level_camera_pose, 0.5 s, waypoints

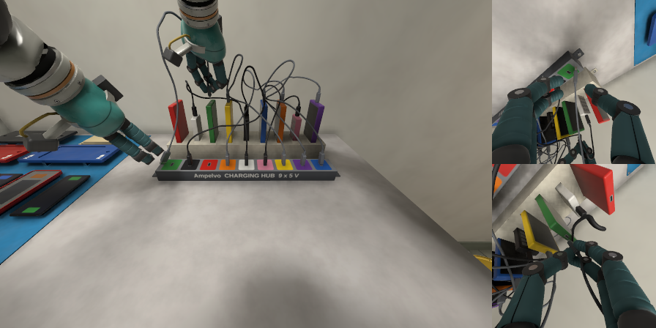R -87 62 446, -9 78 62, -80 -43 42, 0, tips 0 -6 144, 12 7 148, -12 -2 143. L -203 151 301, 10 81 58, -74 -33 59, 32, tips 0 25 145, 12 -24 146, -12 -24 146. Base. Head 0 33. Camera 257, 0 54 84, 100 0 0
R478516362491578562420457542000t500500500i500500500m500500500 L449538325510581558426467559032t500500500i500500500m500500500 B500500500 E500500

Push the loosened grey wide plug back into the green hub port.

R478516362492578562420458542000t500528481i500471483m500485491 L452548334510581558426467559032i500499500
